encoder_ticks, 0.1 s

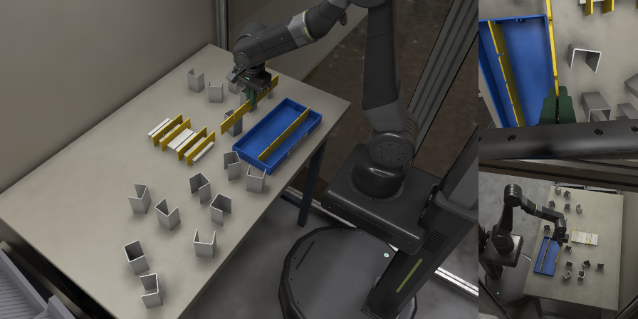R joints -13 28 97 -3 54 -72, 496 28 149, 3 -3 -100, 100 -5 3, 2. Torso joints 484. Base. Camera -22 839 960, 38 -54 -75, -82 -57 0
1896,2365,3154,2018,2659,1229,2,484,0,0,2048

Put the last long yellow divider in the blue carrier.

1921,2326,3249,2009,2601,1217,0,484,0,0,2048
